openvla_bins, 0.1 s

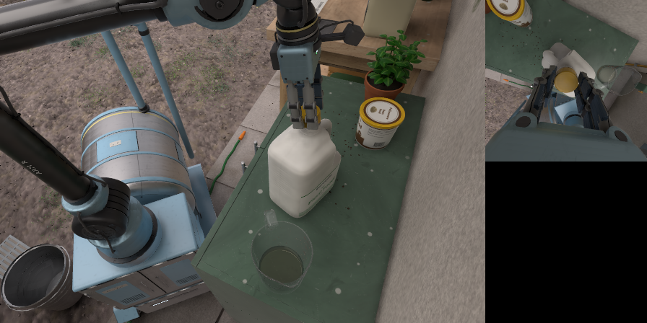R 128 -101 581, 26 62 74, -31 78 -54, 45. Camera 712, -9 -59 -80

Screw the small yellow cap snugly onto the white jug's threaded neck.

129 128 128 128 128 128 75
